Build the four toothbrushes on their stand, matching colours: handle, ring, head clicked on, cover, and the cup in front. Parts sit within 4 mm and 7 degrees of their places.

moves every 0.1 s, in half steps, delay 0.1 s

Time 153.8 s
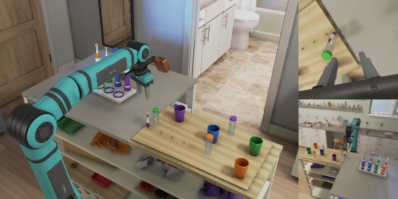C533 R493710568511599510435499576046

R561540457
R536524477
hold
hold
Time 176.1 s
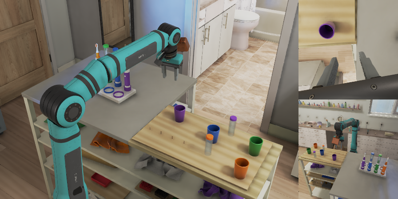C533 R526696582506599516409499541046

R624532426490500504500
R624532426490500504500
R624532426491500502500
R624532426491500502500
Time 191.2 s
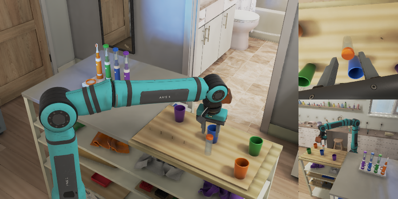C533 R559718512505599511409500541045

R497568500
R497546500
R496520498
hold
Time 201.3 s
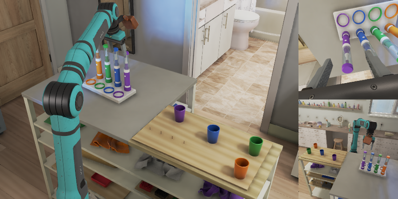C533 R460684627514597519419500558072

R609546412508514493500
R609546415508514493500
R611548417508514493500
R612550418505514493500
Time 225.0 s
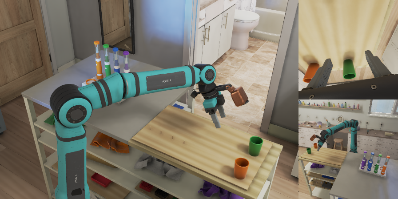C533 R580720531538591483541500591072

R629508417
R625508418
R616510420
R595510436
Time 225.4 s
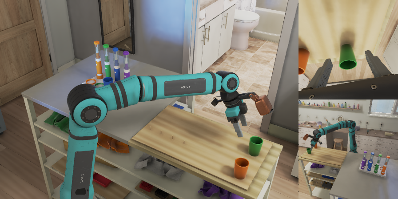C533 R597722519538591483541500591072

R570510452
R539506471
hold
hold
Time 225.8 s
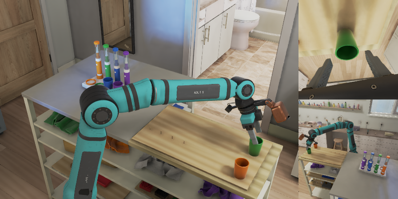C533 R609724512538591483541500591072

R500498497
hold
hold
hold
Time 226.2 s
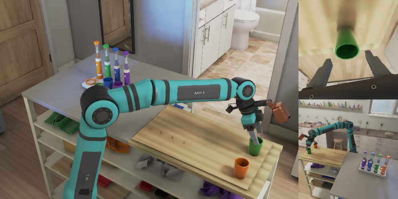C533 R609724511539590482541500591072

hold
R494498502
hold
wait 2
R496496498
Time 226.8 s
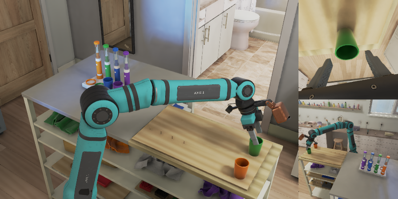C533 R609724512539590482541500591072

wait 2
R497516500
R497532500
R497534500
R496522498
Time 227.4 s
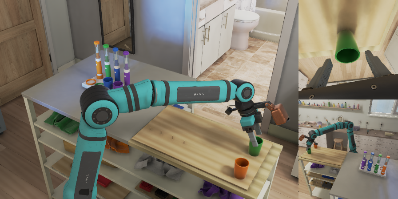C533 R609727512539590482541500591072

R496510498
hold
hold
R497498500500500500476
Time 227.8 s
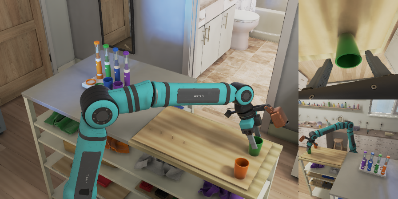C533 R609729512539590482541500591072

hold
hold
hold
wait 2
R493482501
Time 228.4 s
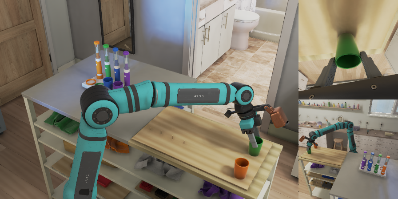C533 R608730512539590482541500591052

R483468505
R454452517
R423444530
R393444545
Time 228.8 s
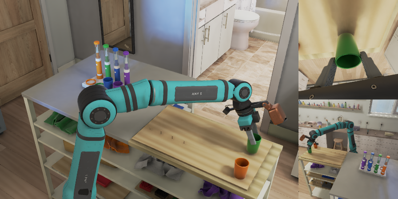C533 R605725513539590482541500591052

R377450554
R370458561
R368464562
R369468566
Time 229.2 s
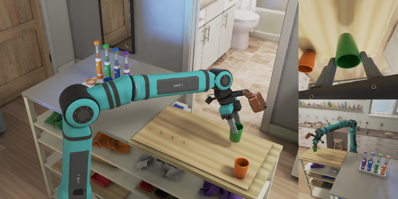C533 R586718522539590482541500591052

R369470569
R370472573
R370472576
R373474579
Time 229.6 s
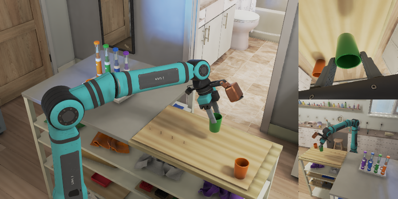C533 R566713533539590482541500591052

R374476581
R375476582
R375478585
R377478587
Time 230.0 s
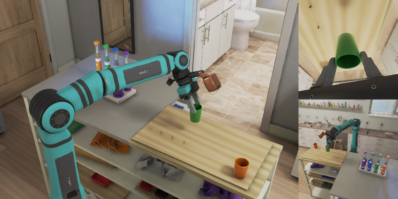C533 R546710546539590482541500591052

R379478590
R380478591
R382478593
R382478593
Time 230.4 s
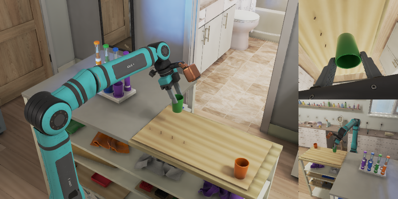C533 R527706560539590482541500591052

R383480594
R383480594
R384478596
R386478597
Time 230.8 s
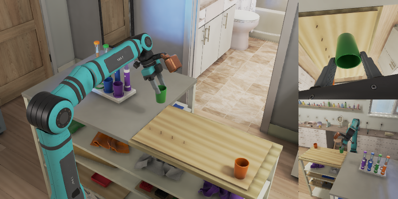C533 R506703577539590482541500591052

R386478597
R386478597
R386480597
R387480599
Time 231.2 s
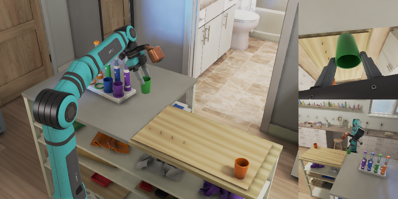C533 R491700591539590482541500591052

R387482599
R387484599
R386486597
R384490598
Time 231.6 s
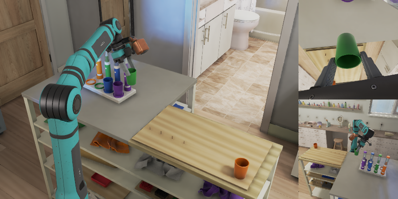C533 R473697606539590482541500591052

R383494597
R383500597
R384506596
R385516593
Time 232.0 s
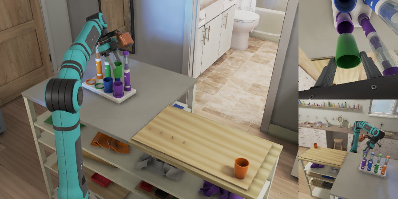C533 R452697624539590482541500591052

R388526590
R391546585
R400564574
R421590558
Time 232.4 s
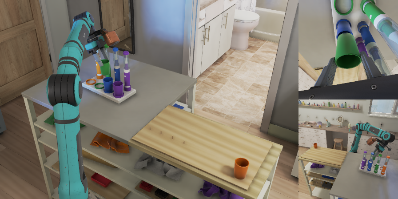C533 R434703638539590482541500591052

R444604539
R469596519
R485576508
R496544501
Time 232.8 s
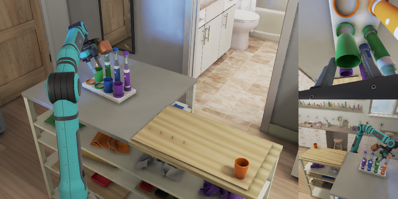C533 R427717643539590482541500591052

hold
hold
hold
hold
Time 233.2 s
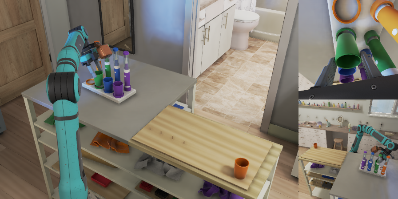C533 R427722644539590482541500591052

hold
hold
R503496497
R505496496
hold
hold
R502498496
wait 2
R500504497
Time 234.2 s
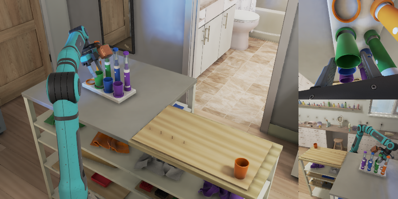C533 R427722643539590482541500591052

R500512497498500501500
R500518497
R502518499
R502514499
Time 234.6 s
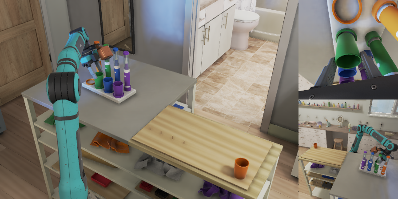C533 R427724643538590482541501591052

R500510497
hold
hold
hold
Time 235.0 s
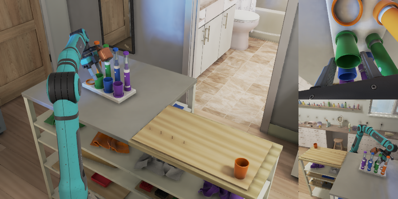C533 R427726643539590482541501591052

hold
R500500497500500500516
hold
hold
hold
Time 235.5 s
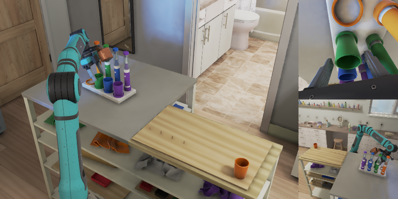C533 R427726643539590482541501591068

R502488496
R502474496
R510460481
R527454455
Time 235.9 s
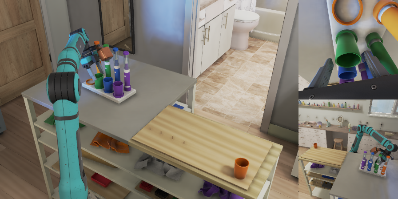C533 R427724643539590482541501591068

R546454422
R564462397
R575472382
R582482375
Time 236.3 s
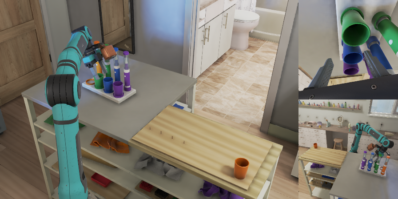C533 R435718632538591482541501591068

R588488376
R589492377
R592494377500500500504
R595496380
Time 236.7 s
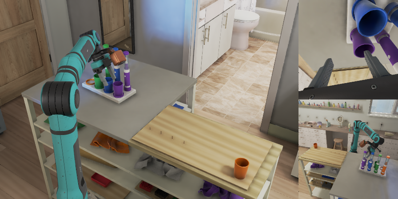C533 R449716612538591482541501591068

R597496380
R600498383
R601500385
R603500386
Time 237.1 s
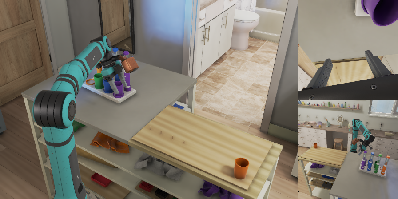C533 R464716594538591482541501591072

R604500388
R605502389
R607502391500500497500
R608502392
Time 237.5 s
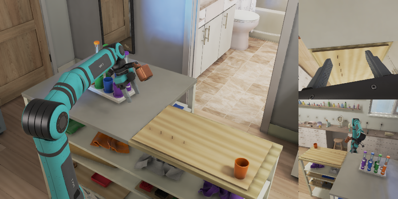C533 R481717576538591482541501591072

R609502394
R611502395
R612502397
R612500397
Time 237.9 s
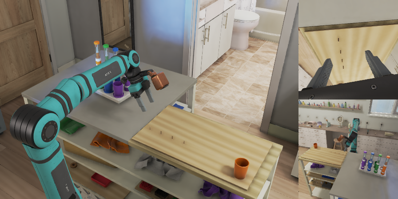C533 R498718559538591482541501591072

R613502398
R613500398
R614500400
R614500400
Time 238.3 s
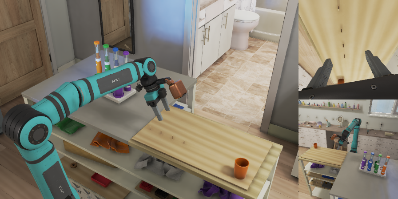C533 R516719543538591482541501591072

R616502399
R616502399
R616502399502500499500
R616500399
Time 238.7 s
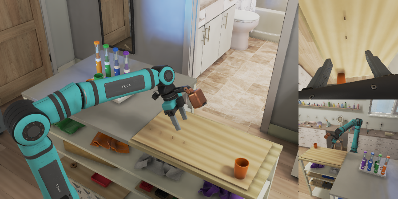C533 R535719527538591483541501591072

R616502399
R615502397
R615502397
R615504397
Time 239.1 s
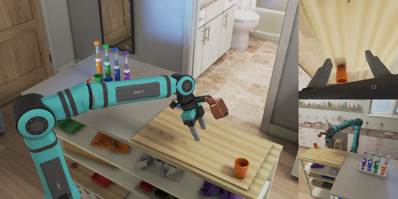C533 R553720511538591483541500591072

R613504396
R613506396
R609506397
R606508397
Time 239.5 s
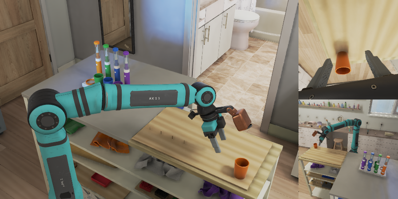C533 R571721495538591483541500591072

R593510408
R573510428
R547508454
R524504476
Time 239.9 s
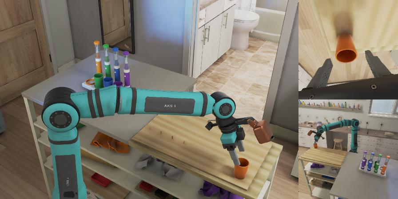C533 R585723481538591483541500591072

R509500489
hold
hold
hold
hold
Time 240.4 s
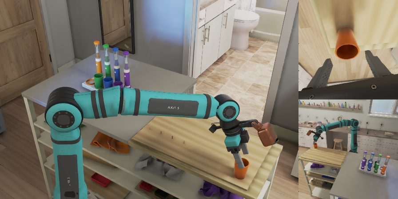C533 R587724479538591483541500591072

hold
R496498501
R494498502
hold
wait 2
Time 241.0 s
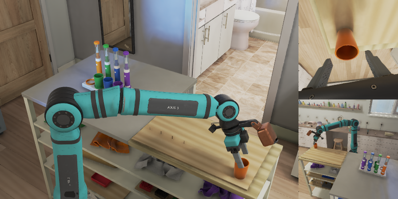C533 R587724480538591483541500591072

R496516498
R496532498
R496534498
R497524500
hold
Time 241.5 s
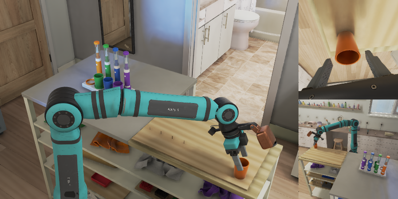C533 R587728479538591483541500591072

hold
hold
R496498498499500498476
hold
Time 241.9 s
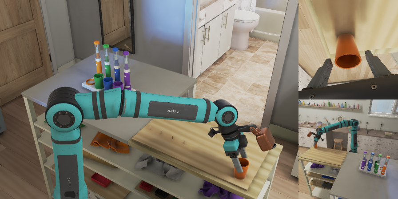C533 R587730480538591483541500591072

hold
hold
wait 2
R496480501
R487464506
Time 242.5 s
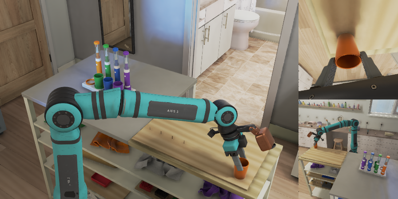C533 R586730479539590482541500591052

R460444524
R428436545
R399438564
R386448576
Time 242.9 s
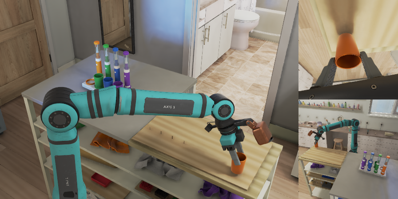C533 R582723482539590482541500591052

R380460584501500502500
R378468588
R378474591
R377476594
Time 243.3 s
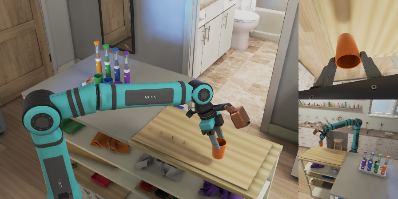C533 R564716495539590482541500591052

R379480595
R380482600
R383484603
R384486604
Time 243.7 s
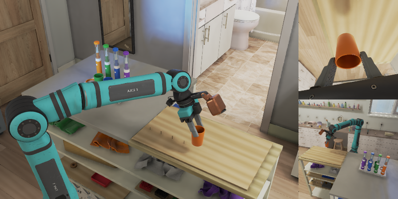C533 R545713511539590482541500591052

R385488606
R388488606
R389490607
R391490609
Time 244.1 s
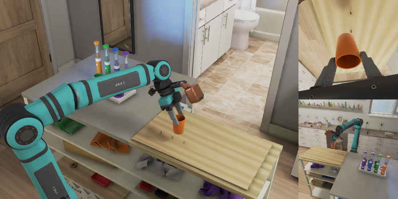C533 R527711527539590482541500591052

R390490612
R392488613
R393488615
R395490613
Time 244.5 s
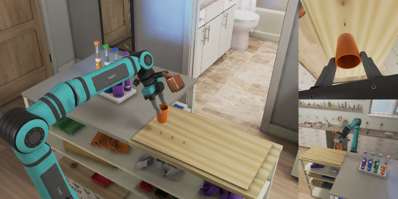C533 R510709545539590482541500591052

R396490615
R397490616
R396490618
R397490619
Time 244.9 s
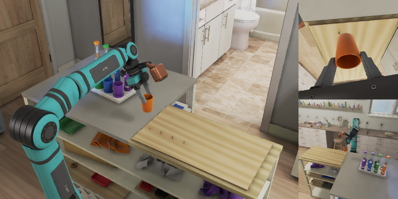C533 R493708563539590482541500591052

R396490618
R398490618
R398490618
R398490618
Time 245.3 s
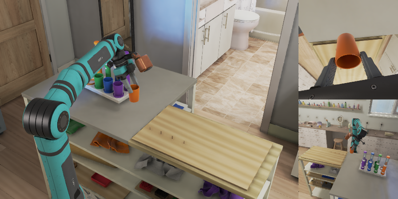C533 R477706582539590482541500591052

R398490621
R400490619
R400492619
R398490618
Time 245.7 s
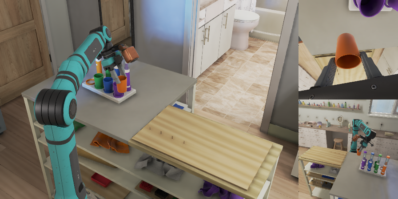C533 R461704601539590482541500591052

R398490618
R398490618
R399490615
R397492614
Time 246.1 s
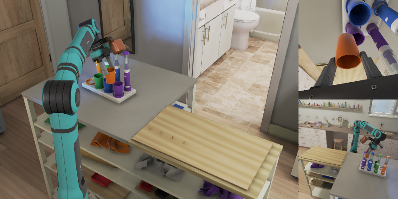C533 R443703622539590482541500591052

R396494612
R398500611
R401516608
R405536601
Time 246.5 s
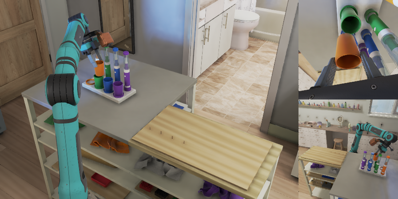C533 R429702638539590482541500591052

R421568583
R441592560
R465592533
R483576514
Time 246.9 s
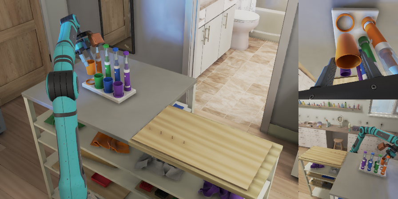C533 R414714654539590482541500591052

R494546502
R499522498
hold
hold
